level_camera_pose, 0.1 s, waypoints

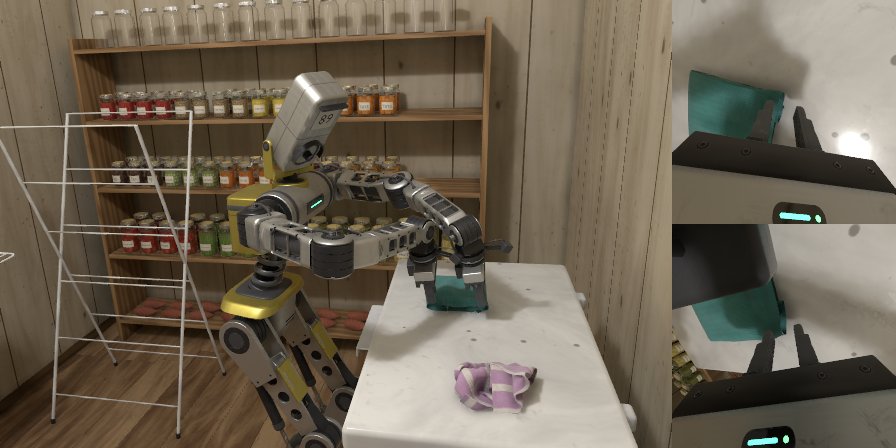R 219 629 1372, 20 94 29, -20 32 -92, 28. L 340 629 1344, 26 94 24, -21 30 -93, 29. Base. Camera 1535, -1 30 95, 100 4 0
R555657593520594529480532408028 L585657586526594524479530407029 B500500500

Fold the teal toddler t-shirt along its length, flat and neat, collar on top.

R556661595520594529480533408025 L586661588526594524479529407023
